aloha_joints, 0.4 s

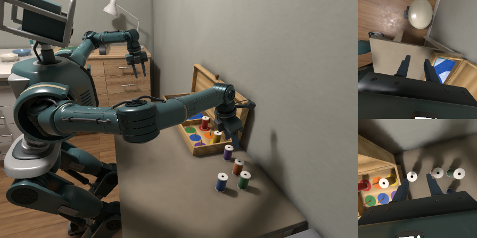R joints 108 43 -109 73 -85 70 -152, 626 -309 907, 34 0 -94, 1 -100 1, 47. L joints 131 70 -110 121 104 -93 -41, 386 301 968, 17 0 -98, 98 0 17, 36. Torso joints 263. Base. Camera 230 -833 1354, 29 81 -51, 95 -30 5
[2.293, 1.228, -1.913, 2.108, 1.815, -1.631, -0.716, 0.33, 1.892, 0.754, -1.904, 1.268, -1.485, 1.230, -2.651, 0.42, 0.263, 0.000, 0.000, 0.000]

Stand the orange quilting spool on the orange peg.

[2.293, 1.228, -1.913, 2.108, 1.814, -1.631, -0.716, 0.33, 1.851, 0.825, -1.892, 1.190, -1.477, 1.210, -2.797, 0.42, 0.263, 0.000, 0.000, 0.000]
